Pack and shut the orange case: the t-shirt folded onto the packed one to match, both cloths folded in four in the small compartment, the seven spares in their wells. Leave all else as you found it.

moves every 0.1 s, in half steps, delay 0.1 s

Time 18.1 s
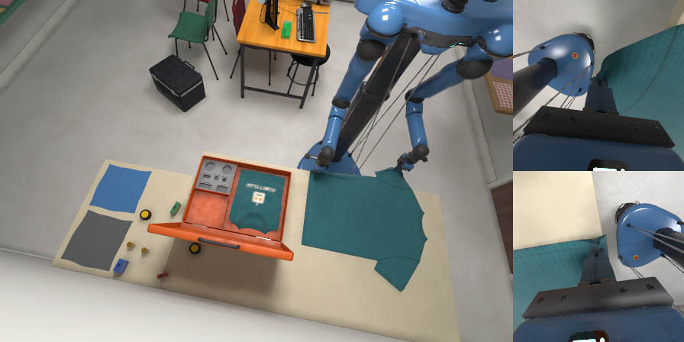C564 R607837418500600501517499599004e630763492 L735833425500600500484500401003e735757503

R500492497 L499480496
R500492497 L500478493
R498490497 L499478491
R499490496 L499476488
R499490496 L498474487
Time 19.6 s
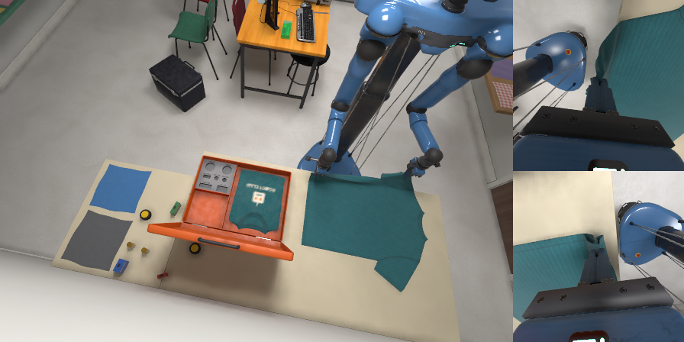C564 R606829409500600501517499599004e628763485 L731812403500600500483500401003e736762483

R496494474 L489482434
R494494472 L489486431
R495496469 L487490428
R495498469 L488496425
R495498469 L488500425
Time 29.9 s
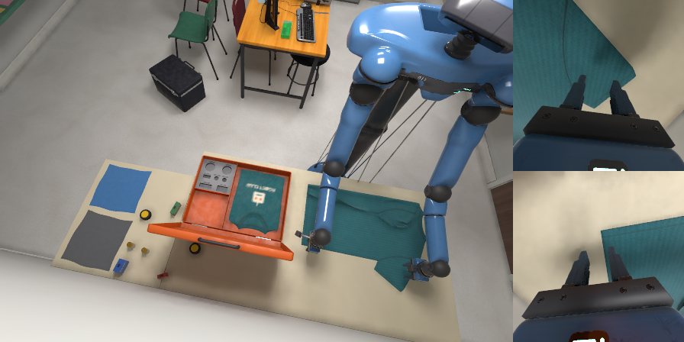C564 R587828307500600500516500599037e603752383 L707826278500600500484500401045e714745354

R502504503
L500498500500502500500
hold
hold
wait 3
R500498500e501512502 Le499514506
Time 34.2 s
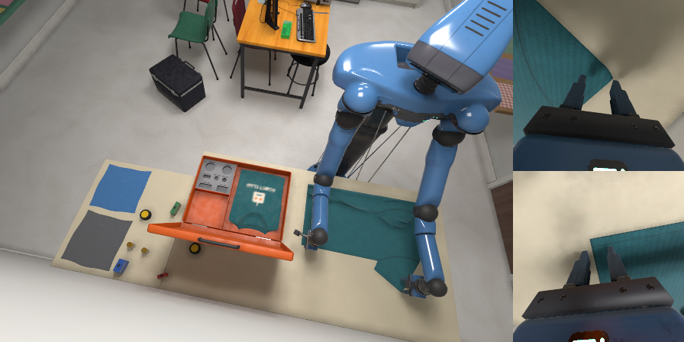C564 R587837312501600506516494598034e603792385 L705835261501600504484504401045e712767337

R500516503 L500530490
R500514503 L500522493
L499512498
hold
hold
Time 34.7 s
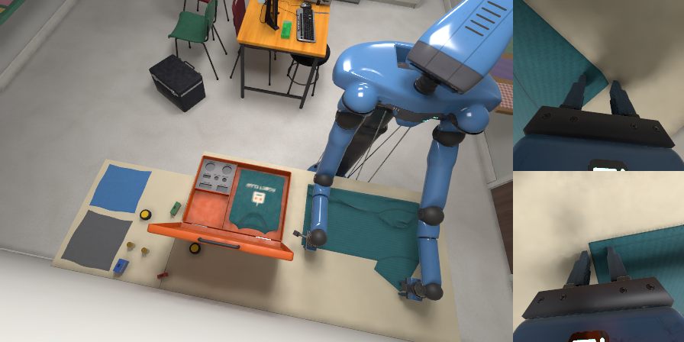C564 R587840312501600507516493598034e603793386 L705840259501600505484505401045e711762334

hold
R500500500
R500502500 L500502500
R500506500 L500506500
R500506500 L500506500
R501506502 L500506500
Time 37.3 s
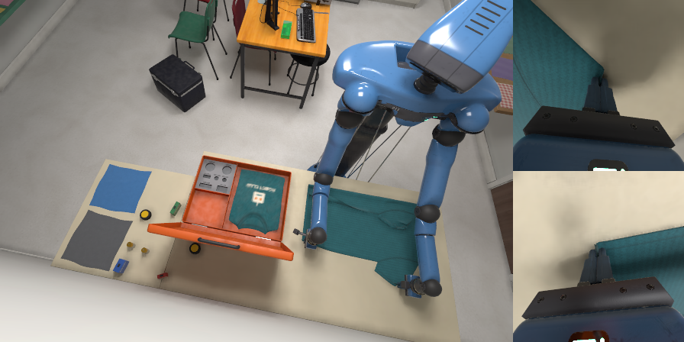C564 R587842315501600506516494598005e604794388 L705841262501600504484504401004e712767337

L500508507
R501508504 L500508507
hold
R500506503 L501508504
hold
hold
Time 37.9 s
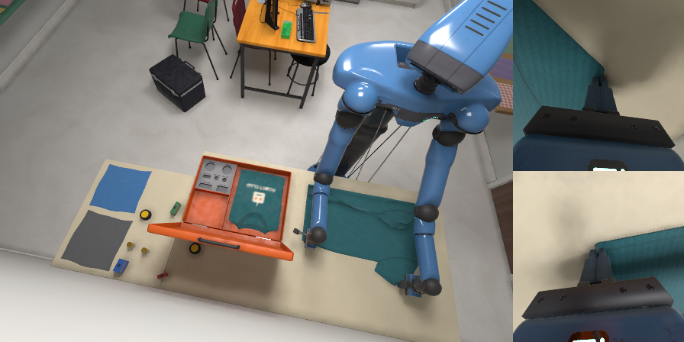C564 R587842315501600507516493598005e604794388 L705841263501600504484504401004e712769339

hold
R501504502 L501500504
R501500502498502501500 L501492504498500501500
R501498502 L501484502496500501500
R500494503496500501500 L501478502496500501500
R500488503494500499500 L501472504496500501500
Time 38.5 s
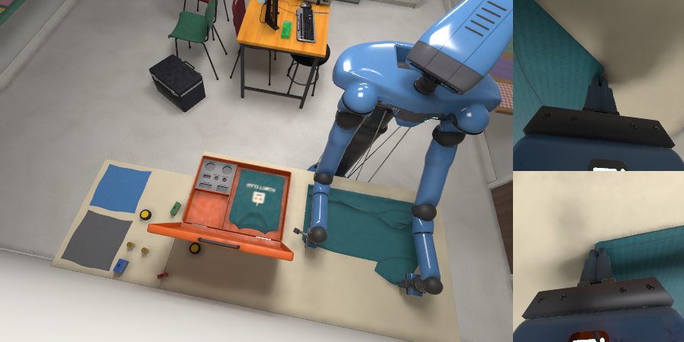C564 R587841315500600505517495598005e604795390 L706838263500600502484502401004e712772342

R500486503493500500500 L500468507493500500500
R501486504494500502500 L501466512491500501500
R502484506494500502500 L503462518491500501500
R501482509493500500500 L505458524491500501500
R501482512493500500500 L506458528490500503500
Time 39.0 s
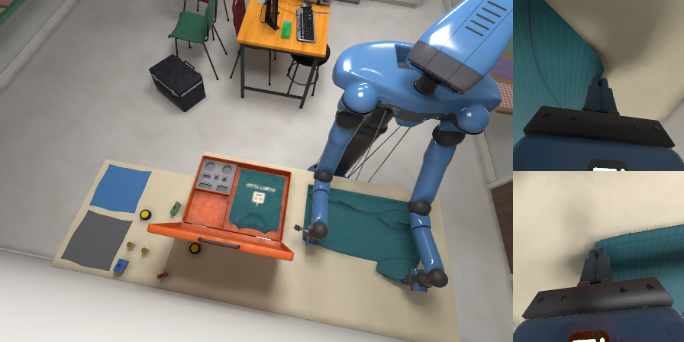C564 R588837317500600499517501599005e605796394 L706828267499600494484494402004e713781350

R503482515493500500500 L505458534490500503500
R503484515491500501500 L507460540490500503500
R502486516492500503500 L508464541491500501500
R503486518494500502500 L508468541491500501500
R505488516496500501500 L507472540493500500500
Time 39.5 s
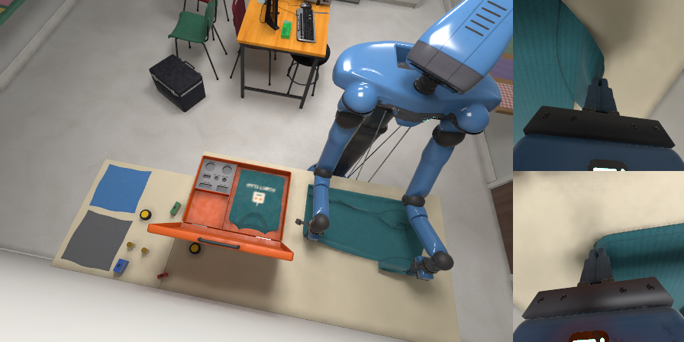C564 R588832321498600492517509598005e606799400 L708817278497599483484483403004e715789362

R503490515496500501500 L507478537494500502500
R502492513496500501500 L506482532494502502500
R501494512496500501500 L505486531496500501500
R500494510496500501500 L504488526497500500500
R501496509 L504490522497500500500
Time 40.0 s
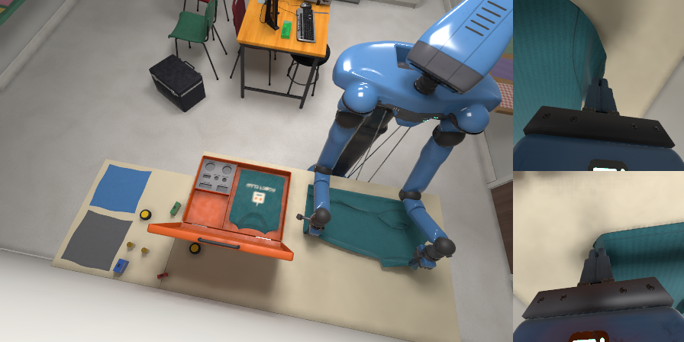C564 R589830324498599488517512598005e607800404 L709813286497598478484478404004e716793368

R502498506497500500500 L502494513498500501500
hold
hold
hold
hold
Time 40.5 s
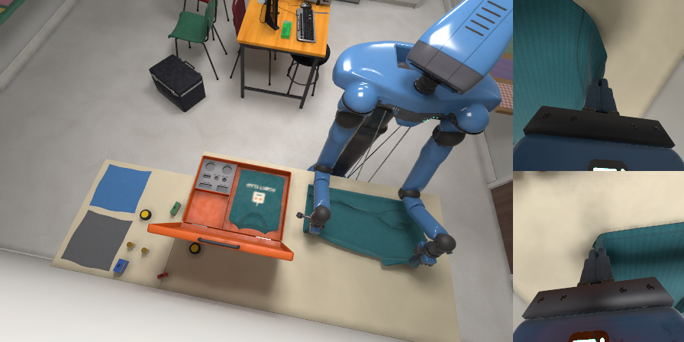C564 R589830325498599487517514598005e607800406 L710812288496597477484477404004e716794371

hold
R500500500e500494500 L500500500e500496503
Re501486504 Le500490507
Re502480506 Le500484510
Re501476509 Le501480512
Re501474509 Le501478514
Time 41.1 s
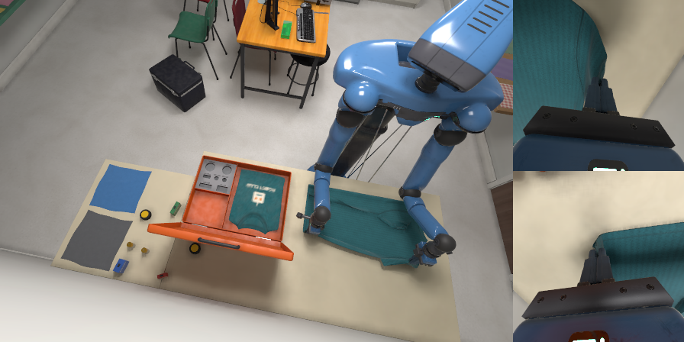C564 R589830325498599487517513598005e607796407 L710812288496597477484477404004e716791373

Re503470510 Le501474514
Re503466510 Le502470516
Re501462509 Le502466516
R500502500e501460509 Le502466516
Re501460509 Le501466514
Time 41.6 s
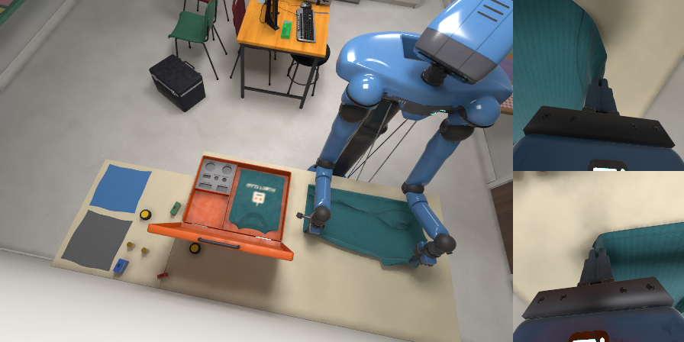C564 R589830325498599487517513598005e608787409 L710812288496597477484477404004e716782376

Re502462506 Le501464514
Re502460506 Le499464513
Re501460504 Le501464512
Re501460504 Le501464512
R500498500e501460502 Le500462510
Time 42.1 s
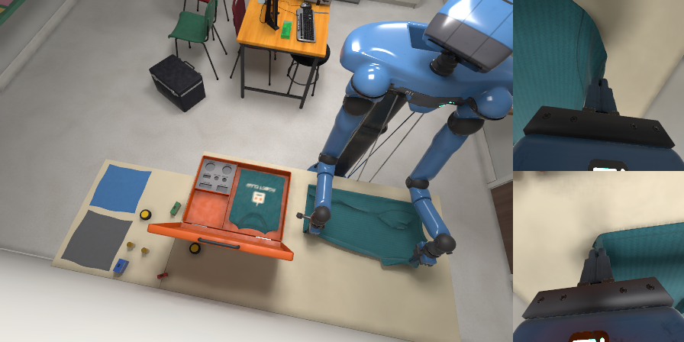C564 R589830325498599487517513598005e608778411 L710812288496597478484477404004e717774379

Re500460500 Le501462509
Re500464500 Le500468507
Re500470500 Le499472506
Re500476500 Le501478504
R498496501e500480500 Le500482503
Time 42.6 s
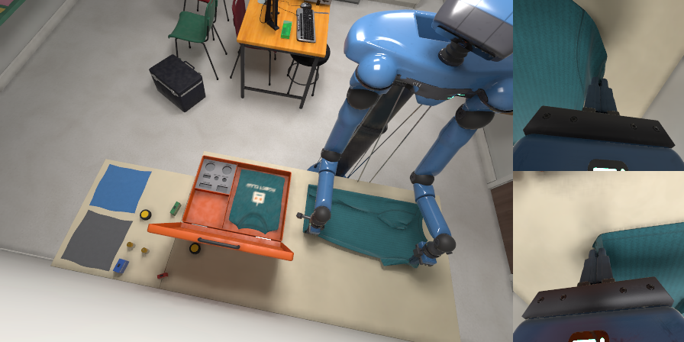C564 R589830325498599487517513598005e608766411 L710812288496597477484477404004e717763381

Re500486500
L500496500
hold
L500498500
hold
hold
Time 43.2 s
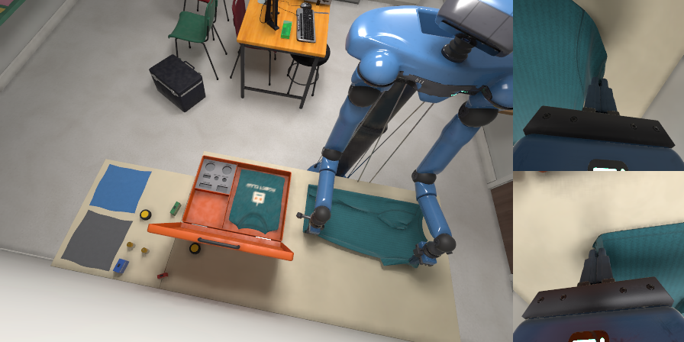C564 R589830325498599487517514598005e608765411 L710812288496597477484477404004e717762381

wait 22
R502494503 L501492509
R503490508498500501500 L503486518
R503490510497498502500 L505486524
R501492512 L504488526502500499500
R502496513497500500500 L505490531
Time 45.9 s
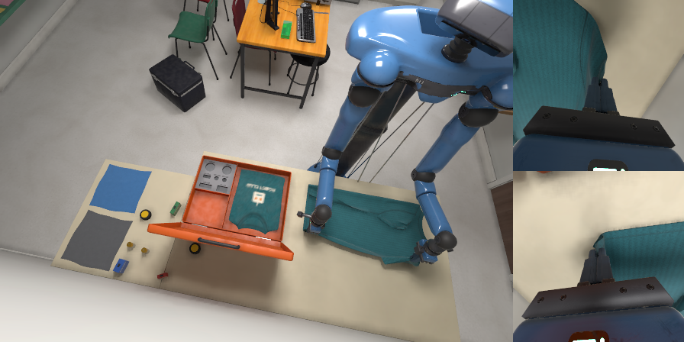C564 R589828327497599485516515598005e609765414 L711809292496597477484477404004e717763385

R502496513 L505490534503500500500
R502496516496500501500 L507492540504500499500
R503494518 L508492541504500499500
R504494519496500501500 L508492549504500499500
R504496522496500501500 L509492553504500499500
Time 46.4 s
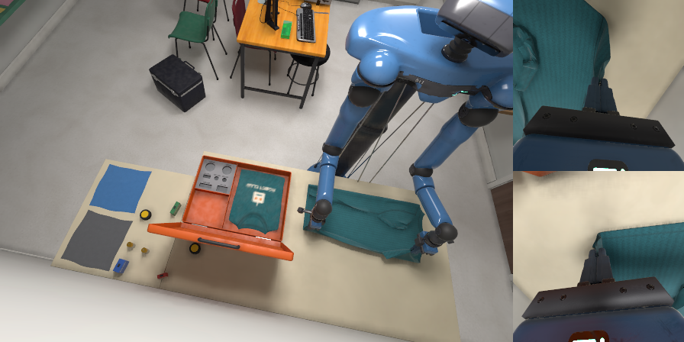C564 R590827331497598482516518597005e610766420 L712807303497598480484480403004e718765394

R502496523496500501500 L510494557504500499500
R503496525496500501500 L512496561506500498500
R503498525494500502500 L511498563506500498500
R504500526494500502500 L511502569507500500500
R506500528494500502500 L513506572507500500500
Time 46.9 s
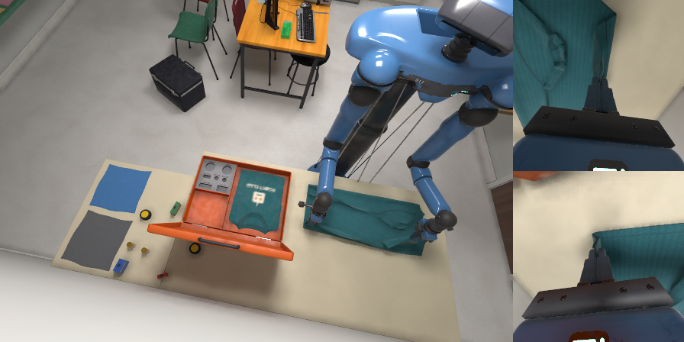C564 R591826338496597478516523596005e613766429 L715806319498599485484485403004e718766408

R506502528493500500500 L513508572506500498500
R504504529493500500500 L513514572506500498500
R504504529494500502500 L512518571507500500500
R504506526494500502500 L512520568507500500500
R504508526493500500500 L511524566506500498500
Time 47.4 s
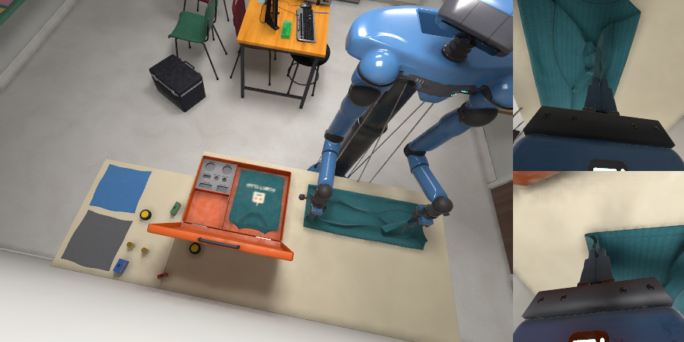C564 R592827346495596472515528595005e615765440 L718809339498600491483491402004e718765425

R505510524493500500500 L509528560508500497500
R505510521494500502500 L510530555509500499500
R503510518494500502500 L508532549507500500500
R502512516496500501500 L506534542506500498500
R502512513496500501500 L507534537506500498500
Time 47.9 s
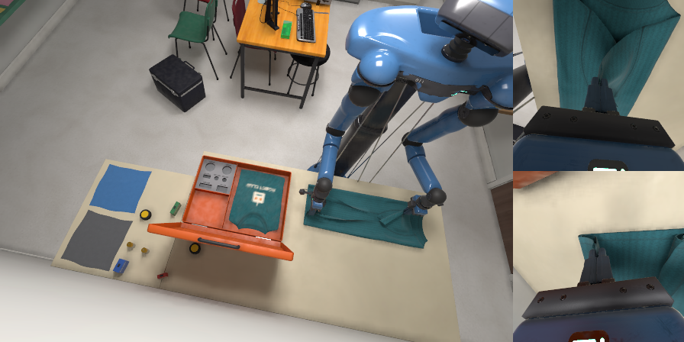C564 R593830352494594467515534593005e618764448 L721818355500600498483498401004e717762437

R503512510494500502500 L505532531504500499500
R501512509494500499500 L503530525504500499500
R501512509496500501500 L504530519504500499500
R500512507496500501500 L505528516504500499500
R501510504496500501500 L502526513504500499500
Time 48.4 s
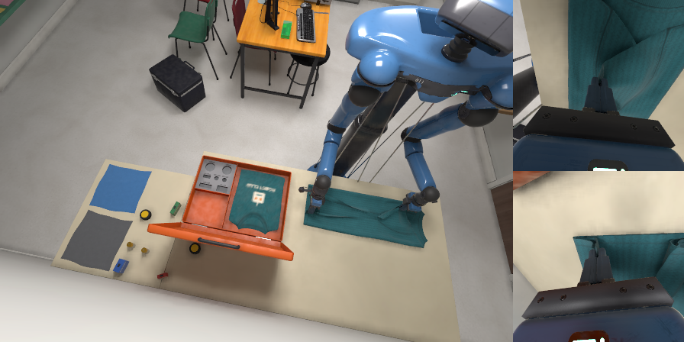C564 R594833354493592462515538591005e619762452 L722827362501600502483502401004e716761440

R500508503 L501524509504500499500
R500508500497500500500 L502522506
R500506500496500501500 L502520506502500499500
R501506502 L501518504504500499500
R501506502498500501500 L500516503
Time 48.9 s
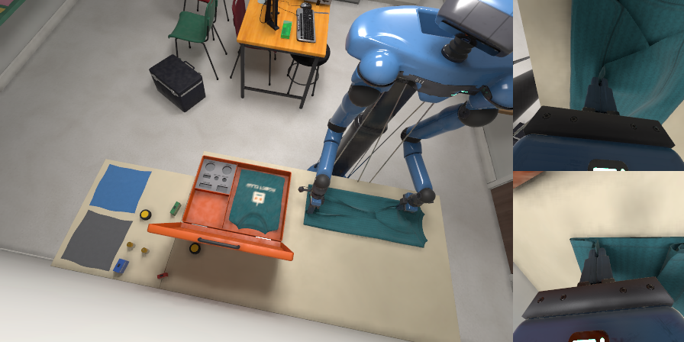C564 R594836355493591460515541590005e620762453 L723833364501600505483506402004e716761439

R500506500 L501514502
L501510502
hold
hold
hold
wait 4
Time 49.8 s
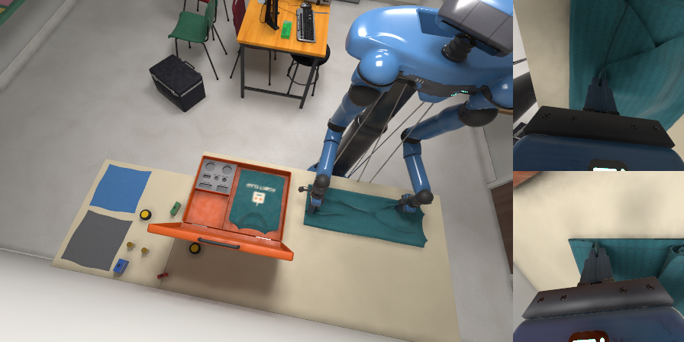C564 R594837355493591459515541590005e620762453 L723836364501600506483507402004e716761439

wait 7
R500500500497500500516 L500500500500500500516
hold
R500500500500500500500
hold
hold
hold
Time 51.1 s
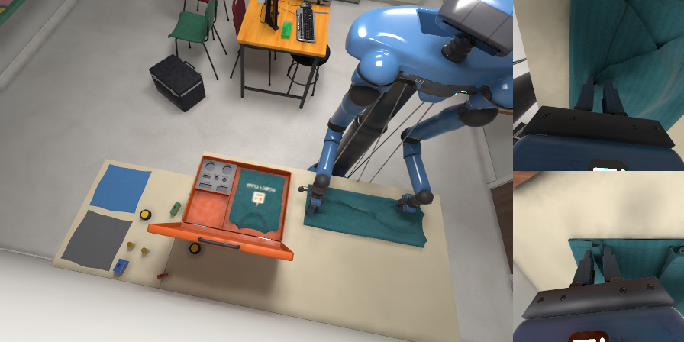C564 R594837355493591459515542590021e620762453 L723836364501600506483507402020e716761439

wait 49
R500500507 L499500506
R502500516 L501500512
R504502522 L503500518
R505502524 L504500519
R505502524 L504500519
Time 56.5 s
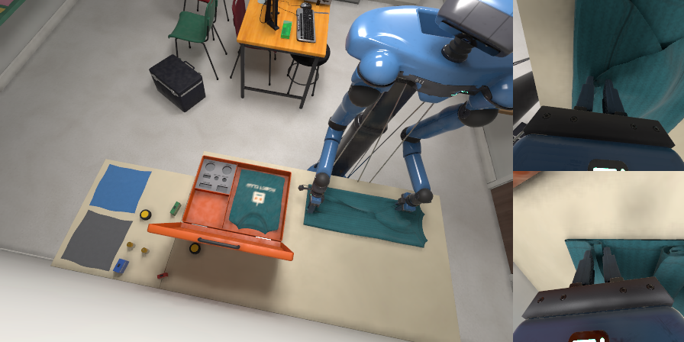C564 R595837358493591458515542590021e621761456 L723836367501600506483507402020e716760442

R505502524 L504500519
R504492519504502499500 L502492513502500499500
R502478516506502498503 L500480507504500499504
R501470514509502499500 L501470504507500500500
R502466516512504496505 L500466503509500499506
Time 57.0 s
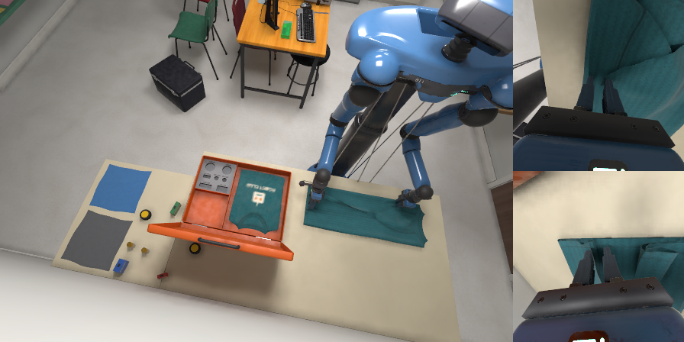C564 R595834364493592461516539591021e622759460 L724833371501600509484509402020e715759444

R505464516514506495500 L500464500506496498500
R503462518514508495508 L500462500504492499500
R501460519512512496500 L498460497500488500500
R501458519512516496500 L493458490497482500505
R504458519514520495500 L487456485494478499500
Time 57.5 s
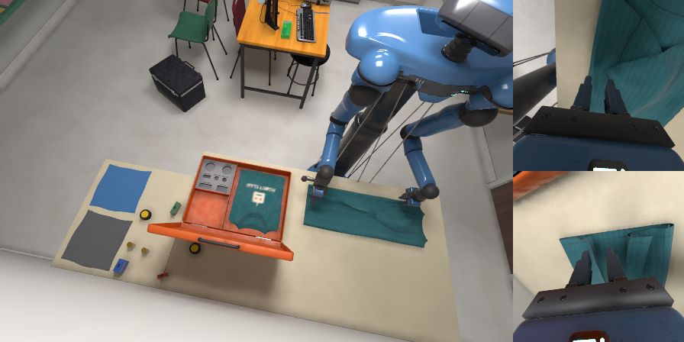C564 R596824369494596473525527593029e622759461 L723822371502599512491512401031e716760443

R501456519515522494505 L482454479494476499500
R500458517514522492500 L477456472494476499500
R500462517512524493500 L473460466493476500505
R501466514514522495500 L469466461493478500500
R499472513514520495504 L468470459494480499500
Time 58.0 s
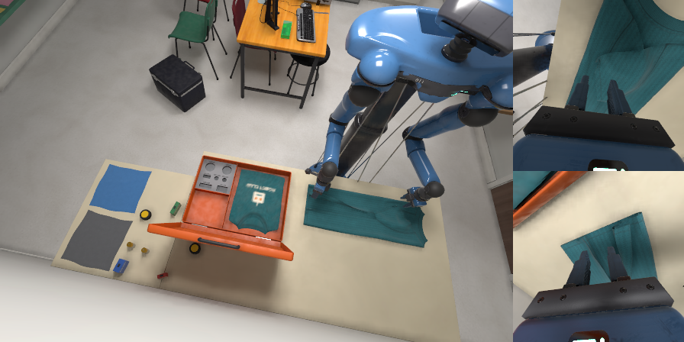C564 R596813374495599485544515589034e621760459 L718811364501600506512506401036e719761440

R500478510511518495500 L467476462496482501500
R499484508509516496500 L469482464496482501503
R499488506509514496500 L473488466496484501500
R499492506508512497500 L475490469497488500500
R500494503506510498500 L477494472498490501500
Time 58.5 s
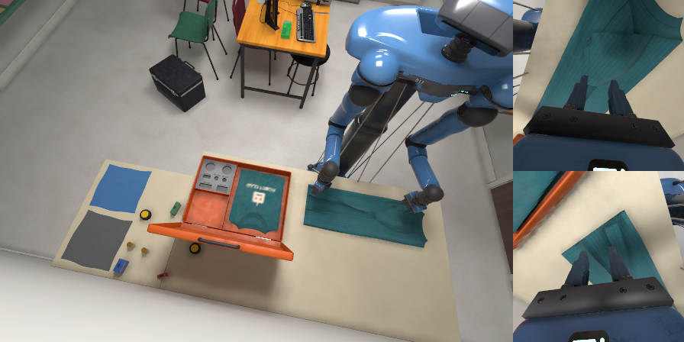C564 R596807376498600497559504580038e620762453 L709805353500600501530501405039e722764428

R500496503506508498503 L481496474498492501500
L488498484497494500500
R500500500502502499500
hold
hold
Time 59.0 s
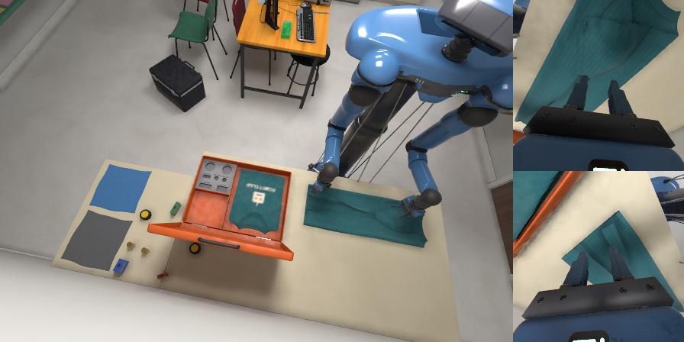C564 R596807377500600501564500577041e620762452 L705805348501600500535500406039e722765424

hold
hold
hold
B498500494
B495500480
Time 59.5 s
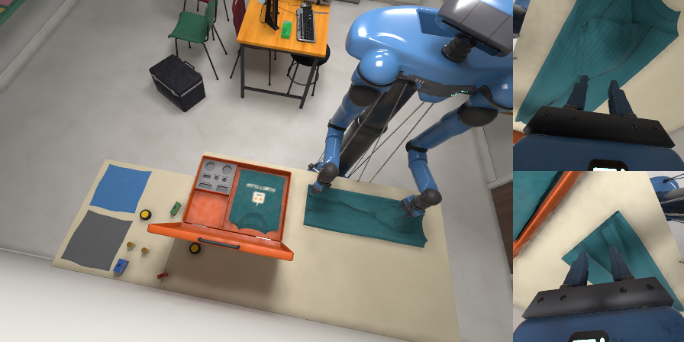C564 R596807378500600501564500577041e620762452 L705805348500600500535500406039e722765424

B492500465
B489499452
B486499441
B484500434
B484500432
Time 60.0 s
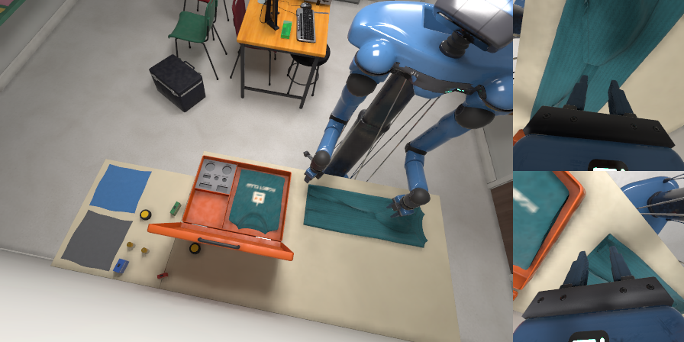C564 R587807399500600501578500563041e625762468 L688805350500600500516499401039e719765421

B484500432
B485500438
B487500447
B491499458
R499500498 B494499473
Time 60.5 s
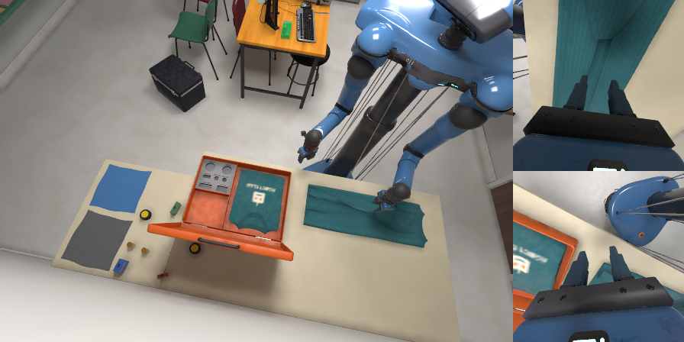C564 R582807425500600500589500545041e634762484 L670804355500600499494499400039e716765418

L499500498 B497500489
hold
hold
hold
hold
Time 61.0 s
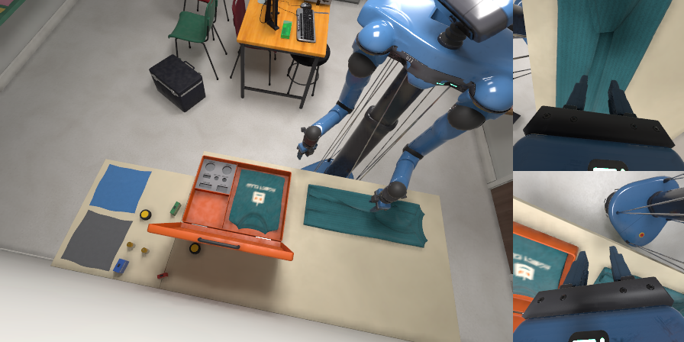C564 R582807427500600501590500543041e635762485 L669805355500600500492500400039e716765417

hold
hold
R500510500e500510500 L500510500e500510500
R500526500e500526500 L500526500e500526500
R500540500e500538500 L500540500e500538500
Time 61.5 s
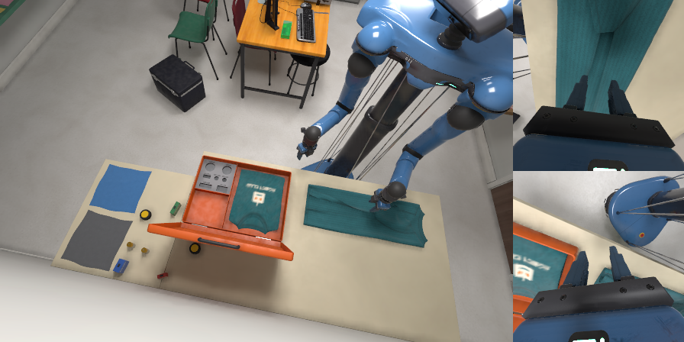C564 R582810428500600501590500543041e635765485 L669807356500600499492499400039e716767418

R500546500e501540502 L500546500e501542502
R500546500e501540502 L500546500e501540502
R500538500e500540500 L500538500e500540500
R500522500e499536498 L500524500e499536498
hold
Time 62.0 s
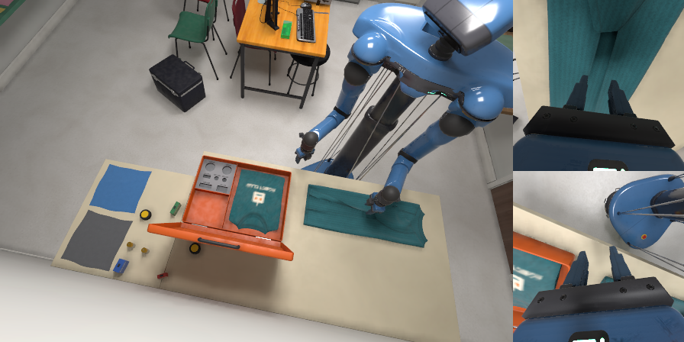C564 R582820428500600501590500543041e635774485 L669818356500600499492499400039e716776418

hold
hold
hold
hold
R502502496500502500500 L492500499500496500500
R504502492500504500500 L482502496500490500500
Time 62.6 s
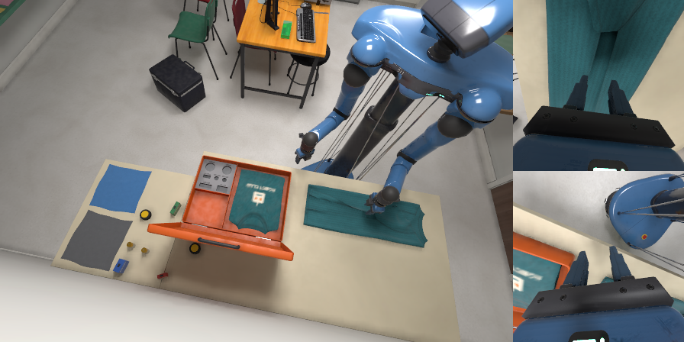C564 R582820428500600501590500543041e635776485 L669818356500600499492499400039e716779417

R506502491500504500500 L476502495500488500500
R507502490500506500500 L476502495500486500500
R506504488499506498500 L475504496500486500500
R506504488499506498500 L471504494500484500500
R508502487502508499500 L468504494500482500500
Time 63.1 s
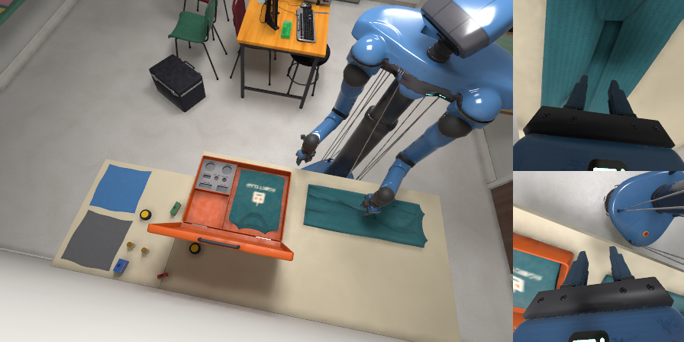C564 R583821425500600500592500538041e633777485 L662819354501600499505499400039e712780412

R509502486502508499500 L465504493499480498500
R508504484499508498500 L461504491497478500500
R510504483499510498500 L459504491498478501500
R511504482500510500500 L454504491500476500500
R512504479500510500500 L450506489500474500500
